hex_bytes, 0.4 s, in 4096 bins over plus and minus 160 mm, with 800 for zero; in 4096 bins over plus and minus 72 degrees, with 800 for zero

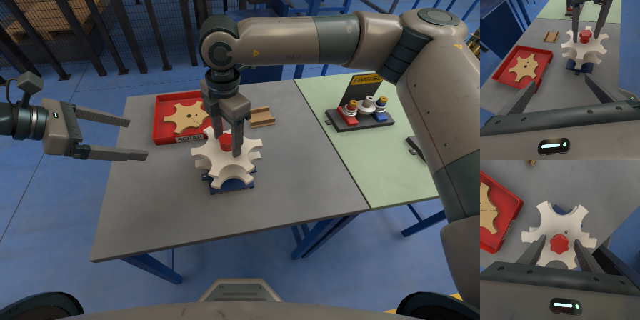R -34 423 376, 0 100 0, 62 0 -79, 74. L -272 382 356, 60 68 42, 57 0 -82, 128. Base. Head 0 53. Camera 1440, 0 80 60, 100 0 0

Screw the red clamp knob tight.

81280F6907FF7FF7DB6BC80080080080080080000A800800800800800
